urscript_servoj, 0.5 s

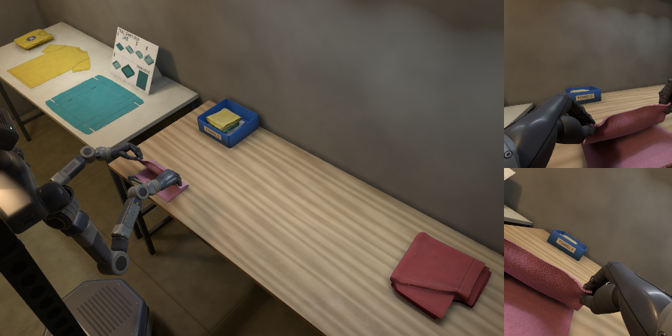R joints 52 23 -76 98 -11 -41 41, 587 -125 882, 51 12 -85, 86 0 51, 0, tips 16 38 125, 22 51 126, 5 50 125, -13 47 122, -28 49 109. L joints 29 10 -21 88 69 -44 -31, 574 123 892, 40 -66 -63, -85 -1 -53, 0, tips 15 -42 125, 20 -54 127, 3 -53 126, -12 -47 122, -28 -49 109. Torso joints 574. Base. Camera -145 -1403 2305, 50 52 -69, 68 -73 -6
servoj([0.9018, 0.3936, -1.3289, 1.7127, -0.1872, -0.7197, 0.7203]) # right
rq_move(255) # right
set_thumb([0.016, 0.038, 0.125]) # right
set_index([0.022, 0.051, 0.126]) # right
set_middle([0.005, 0.050, 0.125]) # right
set_ring([-0.013, 0.047, 0.122]) # right
set_little([-0.028, 0.049, 0.109]) # right
servoj([0.4989, 0.1746, -0.3624, 1.5416, 1.2046, -0.7661, -0.5489]) # left
rq_move(255) # left
set_thumb([0.015, -0.042, 0.125]) # left
set_index([0.020, -0.054, 0.127]) # left
set_middle([0.003, -0.053, 0.126]) # left
set_ring([-0.012, -0.047, 0.122]) # left
set_little([-0.028, -0.049, 0.109]) # left
set_torso([0.574])
set_base([0.000, 0.000, 0.0000])

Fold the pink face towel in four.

servoj([1.5093, 0.1672, -1.8251, 1.7027, -0.4073, -0.4258, 0.6881]) # right
set_thumb([0.019, 0.073, 0.108]) # right
set_index([0.019, 0.031, 0.117]) # right
set_middle([0.005, 0.041, 0.121]) # right
servoj([0.5304, 0.0361, -0.3314, 1.5030, 1.4718, -0.7622, -0.9555]) # left
set_thumb([0.019, -0.075, 0.109]) # left
set_index([0.019, -0.033, 0.117]) # left
set_middle([0.005, -0.042, 0.121]) # left
